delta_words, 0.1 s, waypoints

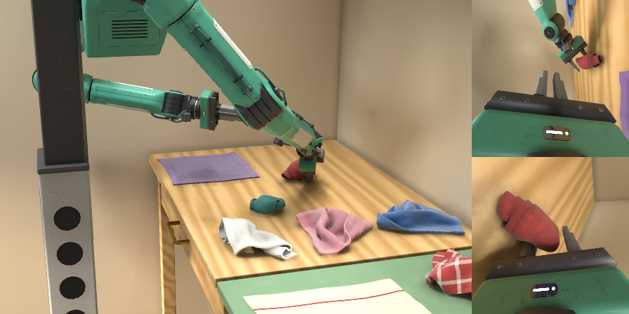R 233 668 2041, 16 64 76, 15 -77 62, 50. L 14 497 2016, 97 9 -21, -4 96 27, 12. Base. Camera 846, 0 30 95, 100 0 0

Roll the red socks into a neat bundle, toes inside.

R right 18 up 1 near 8 tipaway 0 L right 0 tipaway 0 B500500500
